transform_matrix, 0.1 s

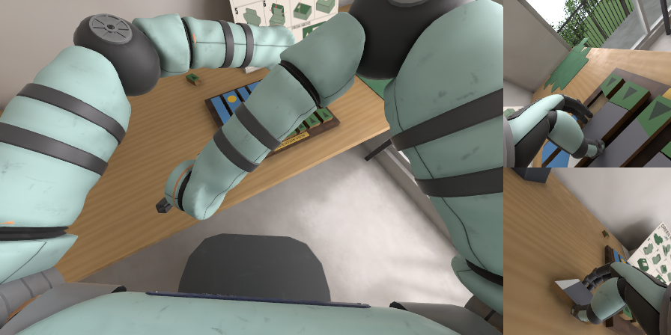R 354 125 821, 0 0 -100, 97 24 0, 29, tips 13 19 104, 20 60 105, 6 60 105. L 612 -119 837, -1 0 -100, -48 87 0, 39, tips 13 -14 104, 20 -66 105, 5 -66 105. Base. Camera 193 4 1239, 41 3 -91, 5 -100 -1
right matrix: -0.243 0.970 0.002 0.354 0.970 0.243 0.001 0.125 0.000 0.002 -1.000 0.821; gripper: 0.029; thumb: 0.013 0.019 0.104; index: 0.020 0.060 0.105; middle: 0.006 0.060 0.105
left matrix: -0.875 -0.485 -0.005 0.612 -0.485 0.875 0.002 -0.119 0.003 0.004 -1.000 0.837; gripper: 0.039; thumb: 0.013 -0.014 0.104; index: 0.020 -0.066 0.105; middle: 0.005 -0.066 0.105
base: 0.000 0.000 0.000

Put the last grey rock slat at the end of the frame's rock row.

right matrix: -0.243 0.970 0.002 0.354 0.970 0.243 0.000 0.125 0.000 0.002 -1.000 0.830; gripper: 0.014; thumb: 0.014 0.033 0.101; index: 0.019 0.053 0.104; middle: 0.005 0.053 0.103
left matrix: -0.875 -0.485 -0.006 0.613 -0.485 0.875 0.002 -0.120 0.004 0.005 -1.000 0.837; gripper: 0.044; thumb: 0.013 -0.010 0.104
